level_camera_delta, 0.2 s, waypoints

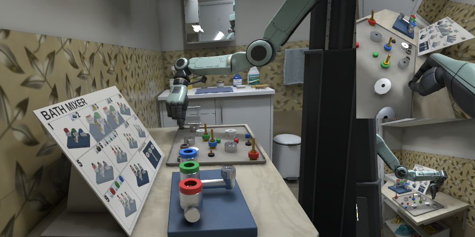R -6 267 1041, 0 100 1, -38 1 -92, 0, tips 19 47 148, 22 68 149, 8 54 76, -14 52 67. Base. Camera 337, -2 23 97, 100 7 0

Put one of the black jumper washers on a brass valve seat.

R502487448499500500500t501506498i501494498m500500500r500500500 B500500500
